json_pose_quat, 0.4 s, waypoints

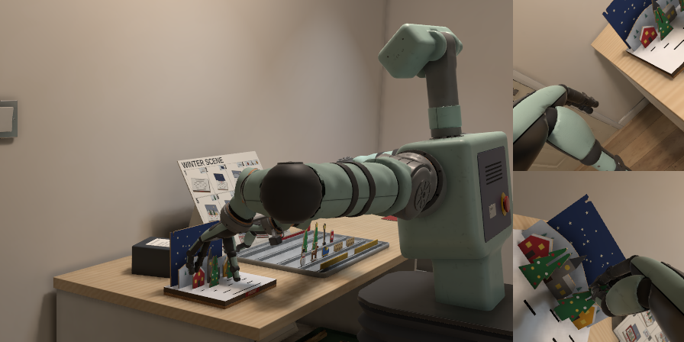R 532 29 89, 41 -13 -90, 91 13 40, 0, tips 17 51 96, 19 62 107, 4 61 106. L 403 311 124, -1 0 -100, -100 0 1, 81, tips 13 10 103, 18 -89 104, 3 -90 105. Base. Camera -370 1470 508, 51 -85 -13, -86 -51 4
{"right": {"position": [0.532, 0.029, 0.089], "rotation": [0.200, 0.655, 0.723, 0.092], "gripper": 0.000, "thumb": [0.017, 0.051, 0.096], "index": [0.019, 0.062, 0.107], "middle": [0.004, 0.061, 0.106]}, "left": {"position": [0.403, 0.311, 0.124], "rotation": [0.002, 0.708, -0.706, -0.002], "gripper": 0.081, "thumb": [0.013, 0.010, 0.103], "index": [0.018, -0.089, 0.104], "middle": [0.003, -0.090, 0.105]}, "base": [0.000, 0.000, 0.000]}

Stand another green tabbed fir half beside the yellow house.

{"right": {"position": [0.531, 0.030, 0.085], "rotation": [0.200, 0.652, 0.725, 0.097], "thumb": [0.018, 0.052, 0.096], "index": [0.019, 0.060, 0.107]}}
